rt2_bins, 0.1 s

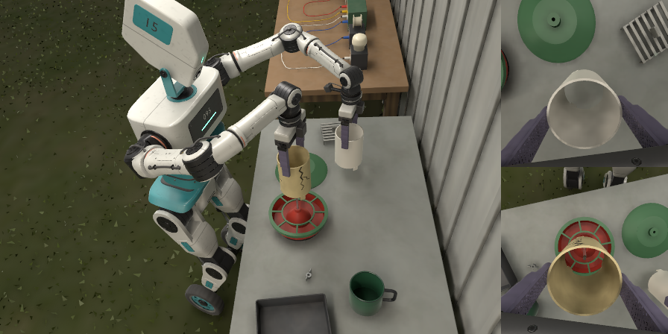R 457 -21 1092, 0 0 -100, 3 100 0, 104. L 556 278 963, 0 0 -100, 0 100 0, 104. Base. Camera 854 -876 2049, -39 59 -71, 90 42 -14

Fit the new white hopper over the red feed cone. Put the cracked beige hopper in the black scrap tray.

0 130 121 143 128 126 126 58 122 114 140 128 128 128 58 128 128 128
